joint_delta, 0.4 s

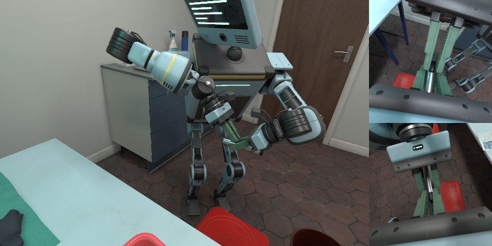R joints -15 138 52 134 63 -33 -119, 479 -80 868, 46 51 -73, 74 -67 0, 12. L joints 101 6 -53 75 -77 97 -65, 485 -73 839, -51 -56 -65, -75 67 1, 23. Torso joints 259. Camera 1066 -348 1222, -89 13 -44, 13 99 3

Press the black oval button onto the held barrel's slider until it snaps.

R488504498498487498508488 L502500504500505500500477
